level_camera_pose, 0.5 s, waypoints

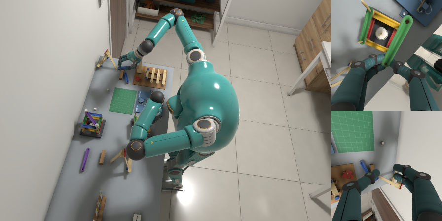R -92 1215 1163, -55 83 8, -84 -55 -1, 30, tips 0 -24 146, 12 23 147, -12 22 146. L 94 1287 809, -4 100 -2, 90 4 43, 3, tips 0 11 144, 12 -9 146, -12 -9 146. Base. Camera 1421, 11 81 57, 99 -14 0
R477804541445583508416445499030t500500500i500500500m500500500 L524822452496600498590504543003t500500500i500500500m500500500 B500500500

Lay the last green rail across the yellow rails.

Rt500499500 L523825452496600498590505543000t500477487i500520490m500519491
